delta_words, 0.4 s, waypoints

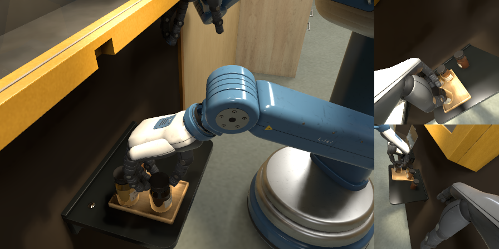R 21 335 869, 0 100 0, -89 0 -45, 136, tips 21 -15 175, 30 148 177, 6 149 178, -18 150 173, -40 147 146. L -67 488 443, -8 100 1, 94 8 -33, 31, tips 21 -38 177, 29 -86 177, 5 -95 178, -17 -85 173, -39 -87 155. Camera 598, -1 62 79, 100 2 0

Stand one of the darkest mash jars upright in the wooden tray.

R right 0 tipaway 0 L left 1 down 9 away 3 tipnear 2 tipright 1 close 15t499493499i500499500m501507498r500500500l500500500
